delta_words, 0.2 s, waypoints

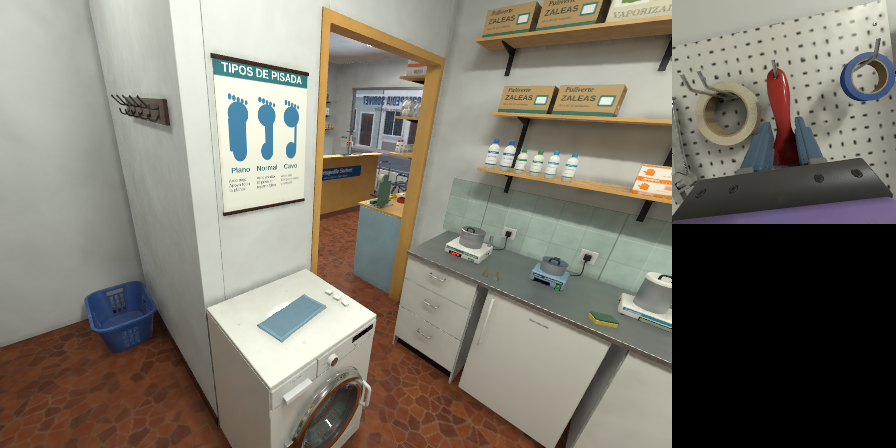R 3136 130 -578, 66 -32 -68, -72 0 -70, 31. Base. Camera 857, 3 36 93, 100 -7 0

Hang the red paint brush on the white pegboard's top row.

R right 7 down 3 near 7 tipnear 3 tipright 2 close 31 B500500500
